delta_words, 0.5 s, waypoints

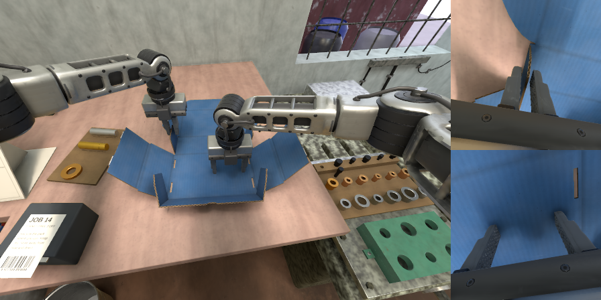R 11 455 328, 0 100 1, 100 0 6, 75. L -168 407 443, 0 100 0, 100 0 7, 14. Base. Head 0 49. Camera 469, 0 75 66, 100 0 0

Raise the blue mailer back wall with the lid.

R right 1 down 15 near 3 tipnear 1 open 1 L left 2 down 3 away 1 tipaway 0 B500500500
